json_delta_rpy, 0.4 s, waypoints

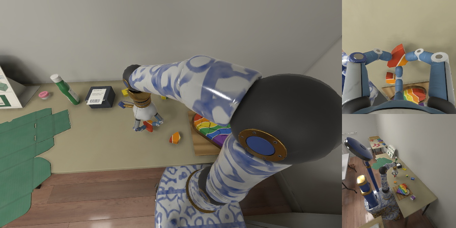R 314 227 53, 0 0 -100, 73 -69 0, 32, tips 0 -26 133, 21 12 133, -20 12 133. Base. Camera 13 147 535, 59 -4 -81, -6 -100 0

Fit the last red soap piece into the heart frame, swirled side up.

{"arm": {"position": {"x": 17.9, "y": -103.2, "z": 24.4}, "rotation": {"roll": 0.3, "pitch": -0.1, "yaw": -33.2}, "grip": 0.13, "thumb": {"thumb_x": 0.0, "thumb_y": 8.0, "thumb_z": -4.0}, "index": {"index_x": -12.0, "index_y": -6.0, "index_z": -6.8}, "middle": {"middle_x": 11.1, "middle_y": -6.9, "middle_z": -7.0}}, "base": {"forward": -0.1, "left": 0.1, "turn_left": 0.0}}
